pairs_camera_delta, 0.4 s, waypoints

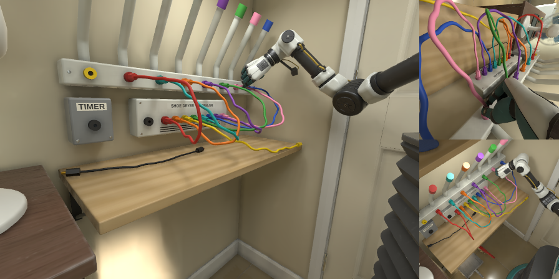R 153 -237 888, -48 35 81, -62 51 -59, 0, tips 17 36 125, 17 52 126, 6 45 63, -10 43 56, -22 42 51. Base. Camera 979, 3 -98 -20

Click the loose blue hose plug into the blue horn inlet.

position x=-1 y=+1 z=+2 rotation rx=+0.3 ry=-0.2 rz=+0.4 thumb thumb_x=-1 thumb_y=+1 thumb_z=-2 index index_x=-1 index_y=+4 index_z=-1 middle middle_x=+0 middle_y=-1 middle_z=+9 ring ring_x=+0 ring_y=-1 ring_z=+5 little little_x=+1 little_y=-2 little_z=+7 | base forward=+0 left=+0 turn_left=+0.0
